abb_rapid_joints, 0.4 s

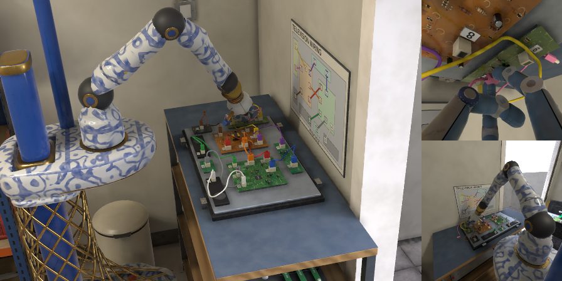R joints 22 44 30 112 53 10 -153, 583 126 66, 37 44 -81, -24 89 38, 19, tips 0 28 102, 12 3 149, -11 2 148. Torso joints 591. Base. Camera 107 -1742 1053, 15 86 -49, 98 -21 -6
MoveAbsJ [22.0,43.9,29.7,111.8,52.7,9.8,-153.4], vmax, fine, tool0;
g_MoveTo 18.7;
Set_thumb [0.0,28.4,102.4];
Set_index [12.2,2.7,148.5];
Set_middle [-10.9,2.1,148.2];
Set_torso [590.6];
Set_base [0.0,0.0,0.0];

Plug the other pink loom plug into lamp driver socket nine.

MoveAbsJ [22.0,43.9,29.8,111.8,52.7,9.8,-153.4], vmax, fine, tool0;
g_MoveTo 4.0;
Set_thumb [0.0,28.2,101.7];
Set_index [-1.0,-1.8,141.9];
Set_middle [1.1,1.6,143.4];
Set_base [0.1,0.0,0.0];
